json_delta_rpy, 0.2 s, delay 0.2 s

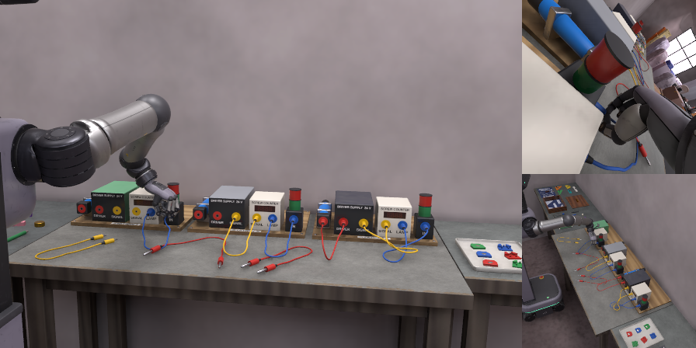R 554 -201 44, 3 0 -100, -9 -100 0, 0, tips 13 33 91, 16 45 92, 6 38 52, -9 37 47. Base. Camera -898 -689 469, 97 14 -19, 15 -99 1

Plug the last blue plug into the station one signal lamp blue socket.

{"arm": {"position": {"x": -1.5, "y": 0.7, "z": 5.7}, "grip": 0.01, "thumb": {"thumb_x": -1.7, "thumb_y": -15.1, "thumb_z": 7.3}, "index": {"index_x": -3.5, "index_y": 16.2, "index_z": 7.9}, "middle": {"middle_x": 0.0, "middle_y": -0.6, "middle_z": 4.6}, "ring": {"ring_x": 0.0, "ring_y": -1.1, "ring_z": 5.1}}}
